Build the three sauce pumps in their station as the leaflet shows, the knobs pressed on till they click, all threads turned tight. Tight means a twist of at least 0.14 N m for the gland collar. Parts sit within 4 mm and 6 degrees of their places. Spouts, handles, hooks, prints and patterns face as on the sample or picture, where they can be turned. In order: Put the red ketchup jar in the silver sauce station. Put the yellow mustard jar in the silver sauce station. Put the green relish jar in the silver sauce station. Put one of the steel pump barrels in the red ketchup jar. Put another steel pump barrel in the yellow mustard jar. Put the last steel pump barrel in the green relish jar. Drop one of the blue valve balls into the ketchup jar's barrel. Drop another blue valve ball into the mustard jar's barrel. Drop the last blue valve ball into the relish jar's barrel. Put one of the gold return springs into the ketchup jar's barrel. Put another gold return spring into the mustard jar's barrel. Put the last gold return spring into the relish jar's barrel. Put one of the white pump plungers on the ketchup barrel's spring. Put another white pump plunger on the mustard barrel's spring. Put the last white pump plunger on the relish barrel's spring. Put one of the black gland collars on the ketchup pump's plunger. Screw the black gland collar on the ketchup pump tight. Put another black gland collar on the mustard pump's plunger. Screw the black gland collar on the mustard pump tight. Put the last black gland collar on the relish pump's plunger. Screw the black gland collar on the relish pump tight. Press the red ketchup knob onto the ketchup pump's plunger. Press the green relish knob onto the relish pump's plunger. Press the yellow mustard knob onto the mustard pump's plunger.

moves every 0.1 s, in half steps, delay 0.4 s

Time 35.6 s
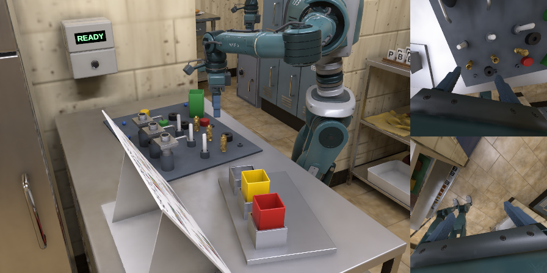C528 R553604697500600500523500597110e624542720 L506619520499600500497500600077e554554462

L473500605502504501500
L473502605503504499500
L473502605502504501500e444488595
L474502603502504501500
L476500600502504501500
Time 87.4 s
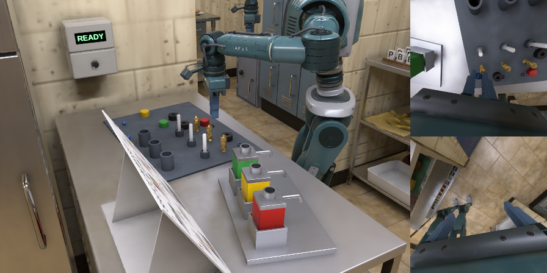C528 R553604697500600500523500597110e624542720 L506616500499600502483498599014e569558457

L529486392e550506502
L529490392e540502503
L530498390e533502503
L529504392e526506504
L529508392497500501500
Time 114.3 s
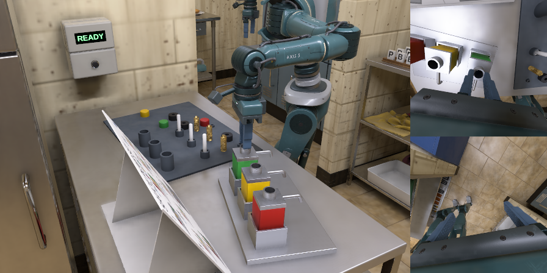C528 R555604732500600500537500593110e629542745 L524617455498600500484499599022e590561493

L465500596500504500500
L466510599e493506497
L466518600503504499500e481512494
L464522598503504499500
L463526597502504501500
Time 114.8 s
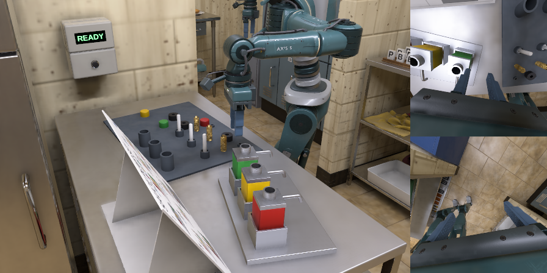C528 R555604732500600500537500593110e629542745 L519613471498600500485500599037e591560493

L464528598500504500500
L466524599500506500500e453504487
L466524599e440504488
L464526598502504501500e431502489
L465526596502504501500e421500494
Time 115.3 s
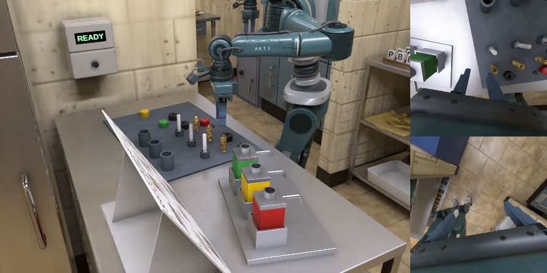C528 R555604732500600500537500593110e629542745 L509619497499600501488499599037e586561491

L465526596502504501500e412504499
L465524596502504501500
L465524596
L469524591501502498500
L474520574
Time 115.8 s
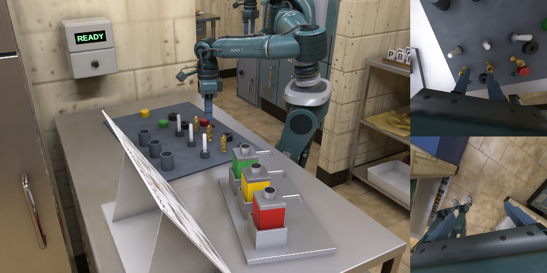C528 R555604732500600500537500593110e630542745 L500625523499600500492499600037e569561488

L481514551500502500500
L491506527
hold
hold
hold
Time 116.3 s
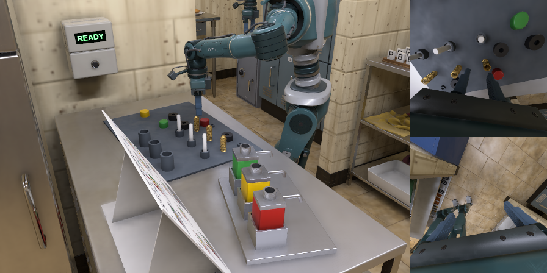C528 R555604732500600500537500593110e629542745 L492631546500600501495499600037e543560491

hold
B499501501
B495505504
L498500499 B488512511
B479520519
L502500496502500501500 B472526526
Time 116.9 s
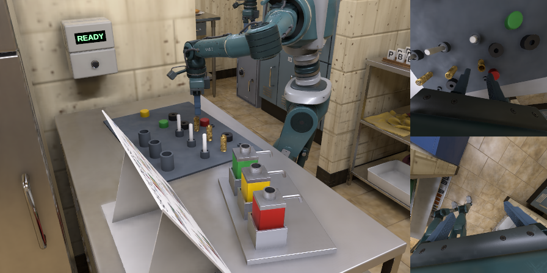C528 R555604732500600500537500593110e629542745 L491632548500600501495499600037e539559492

B469529528
B470529528
B474525524
B480519519
B489511511
